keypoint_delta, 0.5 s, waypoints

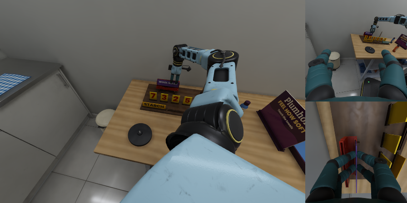R 154 488 650, -3 100 -1, -19 -1 -98, 0, tips 19 -6 130, 19 7 130, -19 7 130, -19 -6 130. L -479 312 -55, 40 26 88, 91 -18 -36, 112, tips 19 66 131, 19 -66 131, -19 -66 131, -19 66 131. Base. Head -54 47. Camera 1426, 0 73 68, 100 0 0

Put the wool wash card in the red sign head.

R501506501500500503500501503t500517491i500474484m500474484r500525485 L500500500500500500500500500 B500500500 E500500
